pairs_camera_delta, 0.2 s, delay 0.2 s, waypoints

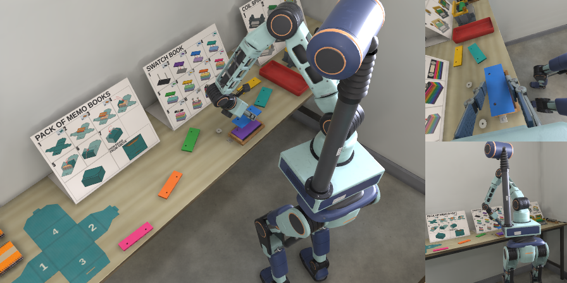R 139 -116 1659, 43 17 89, 73 52 -45, 53. Base. Camera 1292, -1 -65 -76

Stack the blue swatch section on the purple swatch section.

position x=+0 y=+3 z=+3 rotation rx=+0.0 ry=-0.1 rz=+0.0 grip=-11
